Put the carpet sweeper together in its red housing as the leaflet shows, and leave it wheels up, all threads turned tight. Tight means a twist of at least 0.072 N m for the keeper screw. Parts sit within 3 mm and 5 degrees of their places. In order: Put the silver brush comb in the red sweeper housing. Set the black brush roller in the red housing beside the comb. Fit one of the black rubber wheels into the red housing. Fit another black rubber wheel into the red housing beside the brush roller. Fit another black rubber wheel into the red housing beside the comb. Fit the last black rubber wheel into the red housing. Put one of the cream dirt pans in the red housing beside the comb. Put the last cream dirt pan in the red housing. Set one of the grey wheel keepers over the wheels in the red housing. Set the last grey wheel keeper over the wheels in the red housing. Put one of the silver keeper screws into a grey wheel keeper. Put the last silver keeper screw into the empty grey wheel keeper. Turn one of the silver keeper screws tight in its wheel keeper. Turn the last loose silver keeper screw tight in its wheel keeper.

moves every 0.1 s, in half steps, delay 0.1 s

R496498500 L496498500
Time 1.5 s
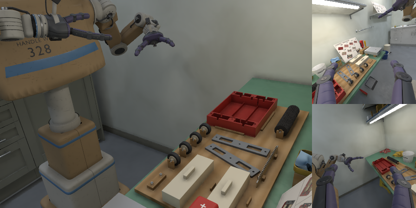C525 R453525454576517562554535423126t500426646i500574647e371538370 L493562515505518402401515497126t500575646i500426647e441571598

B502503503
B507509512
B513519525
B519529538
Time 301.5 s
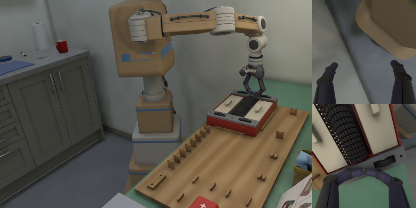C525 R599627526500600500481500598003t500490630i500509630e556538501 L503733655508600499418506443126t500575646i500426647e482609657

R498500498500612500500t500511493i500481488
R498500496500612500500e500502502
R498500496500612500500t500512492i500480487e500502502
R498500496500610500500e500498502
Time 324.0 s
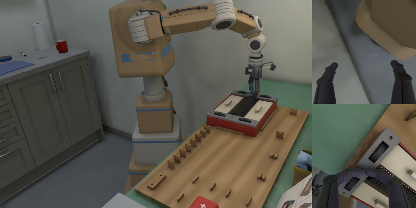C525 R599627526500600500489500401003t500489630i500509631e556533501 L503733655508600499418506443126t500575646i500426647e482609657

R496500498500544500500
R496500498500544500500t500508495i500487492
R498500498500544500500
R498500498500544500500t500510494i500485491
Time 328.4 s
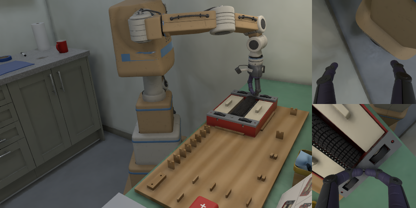C525 R599627526500600500504500600003t500490630i500509631e556538500 L503733655508600499418506443126t500575646i500426647e483609657

R498500496500544500500
R498500496500544500500
R498500496500544500500e500500502
R498500496500544500500
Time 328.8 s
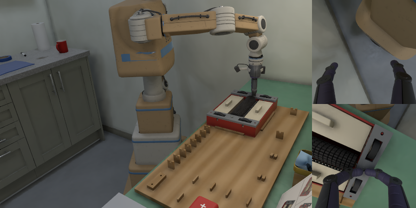C525 R599627527500600501535499594003t500490630i500509631e556538500 L503733655508600499418506443126t500575646i500426647e483609657

R498500496498542500500
R498500496500544500500e502502502
R496500496500544500500
R496500496500544500500
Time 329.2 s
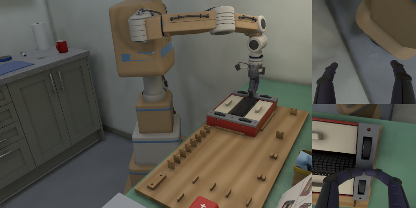C525 R599627527500600500564500577003t500490630i500509631e556538500 L503733655508600499418506443126t500575646i500426647e482609657

R496500496500544500500e500502500
R496500496500544500500
R496500494500544500500e502498500
R496500494500544500500
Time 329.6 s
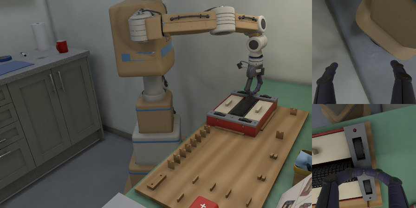C525 R599627527500600501582500557003t500490630i500509631e556538500 L503733655508600499418506443126t500575646i500426647e482609657

R496500494500544500500e502498502
R496500494500544500500 Le502500500
R496500494500544500500
R496500494500544500500e502504502
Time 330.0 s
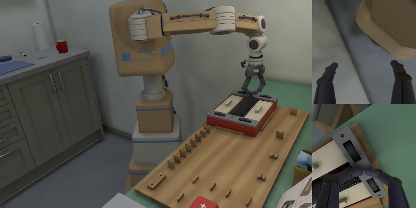C525 R599627527501600501597499525003t500490630i500509632e556539500 L503733655508600499418506443126t500575646i500426647e483609657

R496500494500544502500 Le500500500
R496500494500544502500e502498506
R494500496498544500500
R494500496498540500500
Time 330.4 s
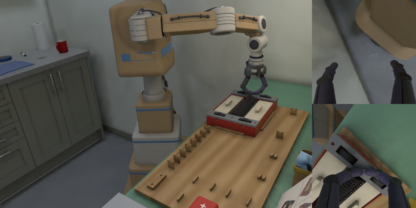C525 R599627526500600500600500498003t500490630i500509632e556538500 L503733655508600499418506443126t500575646i500426647e483609657

R494500496500526500500
hold
R494500496500502500500
hold
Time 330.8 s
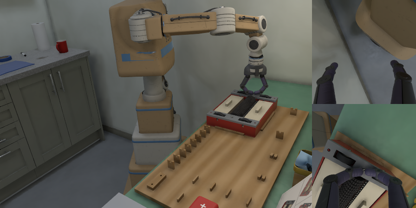C525 R599627526500600500599500487002t500490630i500509632e556539500 L503733655508600499418506443126t500575646i500426647e483609657

hold
Rt500511491i500483489
Rt500504497i500494497
Rt500499500i500501500
Rt500497500i500503500
Rt500494500i500505500
R496500498t500492500i500509500
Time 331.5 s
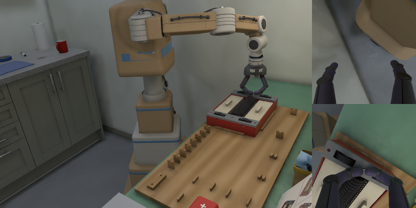C525 R599627526500600500599500486006t500489630i500511631e556539500 L503733655508600499418506443126t500575646i500426647e483609657

Rt500495500
Ri500504500
Ri500501500
hold
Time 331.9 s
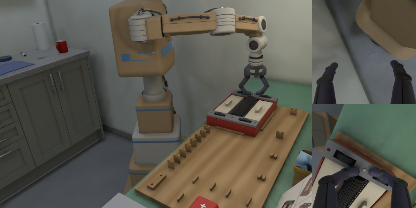C525 R599627526500600500599500487019t500482630i500517631e556539500 L503733655508600499418506443126t500575646i500426647e483609657

Ri500499500
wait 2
R496480498t500489500i500511499
R494462498500496498500
R488448498498488490500i500509500e496454464
R478446500496478480500i500504500e490448444
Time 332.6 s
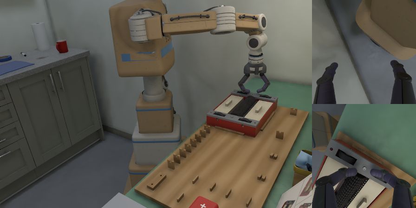C525 R598621526503600500599497490038t500472630i500527630e556534496 L503733655508600499418506443126t500575646i500426647e483609657

R466444498494470472500e484448434
R460442500492464466500
R456444500492460466500
R456444502492458464500
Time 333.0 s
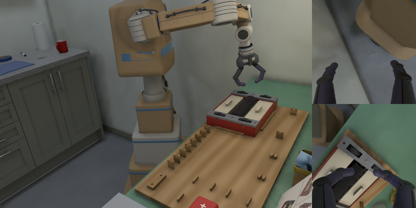C525 R593611526523597498597477511040t500471630i500528631e552524483 L503733655508600499418506443126t500575646i500426647e483609656

R458444500492458464500e476458462
R462448500492460466500e474446474
R464454500492466472500e478454482
R468460500494470476500e482470488
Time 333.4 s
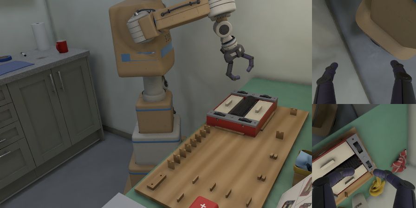C525 R586600526547588503581456539040t500471630i500528631e547515477 L503733655508600499418506443126t500575646i500426647e482609657

R476470500496478482500e486480486
R484478498496484486500
hold
R496494500
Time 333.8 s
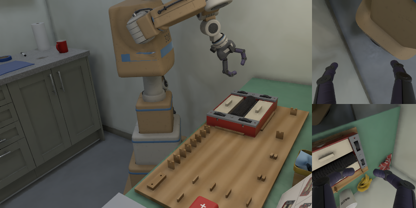C525 R582595526557582508568448551040t500471630i500528631e545511475 L503733655508600499418506443126t500575646i500426647e482609657

hold
hold
hold
hold
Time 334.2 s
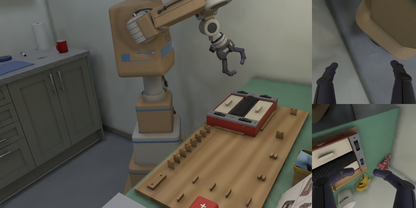C525 R582595526557582508568448551040t500471630i500528631e545511475 L503733655508600499418506443126t500575646i500426647e482609657

hold
hold
hold
hold
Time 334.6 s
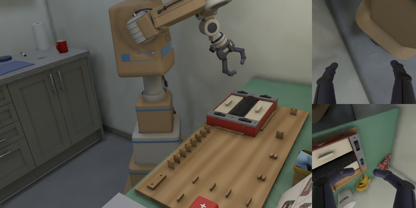C525 R582595526557582508568448551040t500471630i500528631e545511475 L503733655508600499418506443126t500575646i500426647e482609657

hold
hold
hold
hold
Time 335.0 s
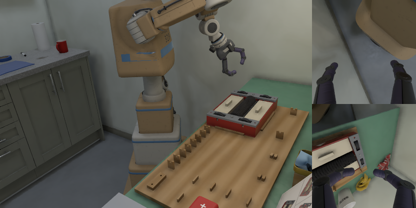C525 R582595526557582508568448551040t500471630i500528631e545511475 L503733655508600499418506443126t500575646i500426647e482609657

done
